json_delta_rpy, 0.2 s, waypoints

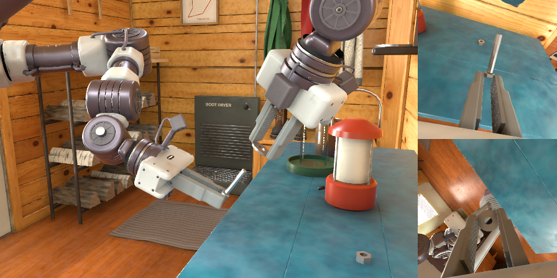R 520 -282 915, -14 52 -85, 26 -81 -53, 28. L 478 -247 826, 68 -63 -38, -68 -73 -1, 13. Camera 220 -740 1052, 41 89 -22, 91 -42 -1

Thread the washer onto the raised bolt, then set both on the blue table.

{"right": {"position": {"x": 0.1, "y": 0.0, "z": -0.1}, "grip": 0.19}, "left": {"position": {"x": 0.4, "y": -0.4, "z": 0.7}, "grip": 0.00}}
